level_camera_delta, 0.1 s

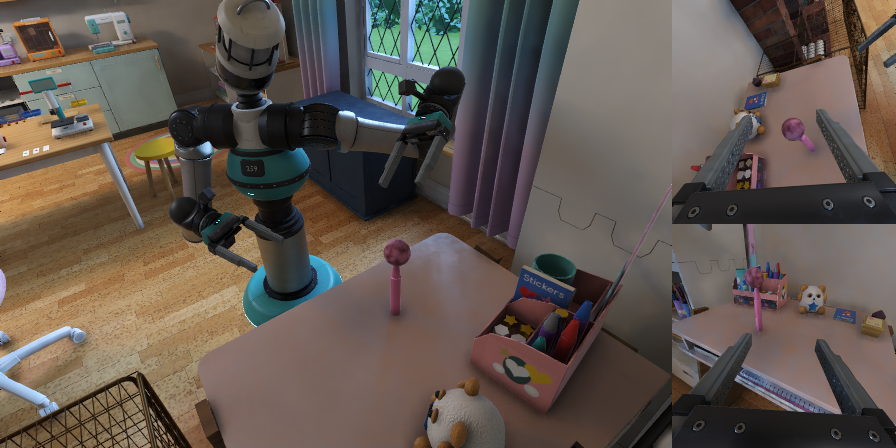R -191 504 608, 85 19 -49, -50 5 -86, 80. L 93 356 613, -48 51 -72, -63 37 68, 80. Camera 645, -5 59 81, 100 8 0

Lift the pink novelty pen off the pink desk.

R548501494499497502500 L488495495503509484500
